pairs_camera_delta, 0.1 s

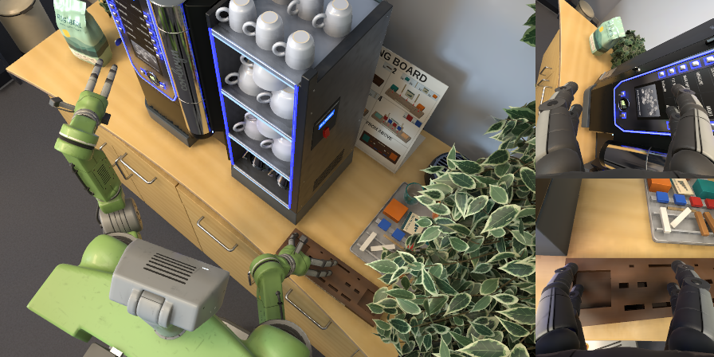R 133 229 1505, 54 -6 84, 75 50 -44, 126, tips 18 -74 147, 18 74 147, -18 74 147, -18 -74 147. L -442 -230 1298, -8 -60 80, 45 -74 -51, 126, tips 18 74 147, 18 -74 147, -18 -74 147, -18 74 147. Base. Camera 1493, -2 -45 -89

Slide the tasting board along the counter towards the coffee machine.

R: position x=-24 y=-18 z=+10 rotation rx=+0.0 ry=-0.2 rz=-0.1 thumb thumb_x=+0 thumb_y=+0 thumb_z=+0 index index_x=+0 index_y=+0 index_z=+0 middle middle_x=+0 middle_y=+0 middle_z=+0 ring ring_x=+0 ring_y=-4 ring_z=-2 | L: position x=+0 y=+0 z=+0 | base forward=+0 left=+0 turn_left=+0.0
